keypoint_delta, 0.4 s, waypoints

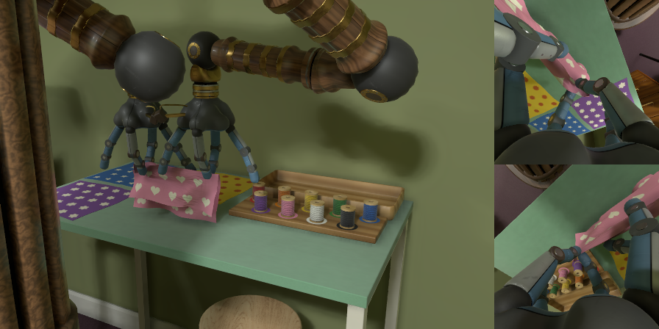R -93 312 1052, 0 100 0, 28 0 96, 0, tips 0 0 176, 116 0 177, 0 19 177, -116 0 177. L -261 324 1138, 0 100 0, -27 0 -96, 0, tips 0 10 179, 129 0 171, 0 -10 179, -116 0 177. Base. Camera 1232, 0 27 96, 100 0 0

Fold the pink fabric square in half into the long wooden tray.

R501475502499501495501501504t500510493i500500500m500482490r500500500 L501475502499501500499501500t500483490i501500499m500524485r500500500 B500500500
